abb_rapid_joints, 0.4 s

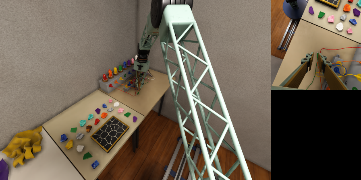R joints -7 50 81 5 53 -152, 906 136 133, -8 6 -99, 41 91 2, 22. Torso joints 155. Base. Head -2 40. Camera 64 208 774, 77 -3 -64, -4 -100 0
MoveAbsJ [-7.1,50.2,80.9,5.3,53.4,-152.3], vmax, fine, tool0;
g_MoveTo 21.9;
Set_torso [155.1];
Set_base [0.0,0.0,0.0];
Set_head [-2.1,39.9];

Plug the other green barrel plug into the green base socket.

MoveAbsJ [-7.9,51.7,82.0,3.6,51.8,-153.7], vmax, fine, tool0;
Set_base [0.1,0.0,0.0];
